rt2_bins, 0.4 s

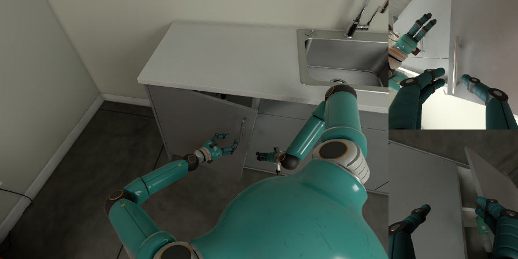R 356 -374 599, 56 -25 -79, 41 91 -1, 86, tips 0 -52 145, 12 51 147, -12 51 147. L 448 -182 775, 13 -97 -23, 99 13 0, 30, tips 0 24 145, 12 -24 147, -12 -23 147. Camera 43 187 1558, 55 -26 -79, -51 -86 -7

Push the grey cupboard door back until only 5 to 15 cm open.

0 128 128 128 128 128 128 81 128 128 128 128 128 128 128 128 128 128 130 128 128 128 129 194 128 128 128 128 128 128 128 128 128
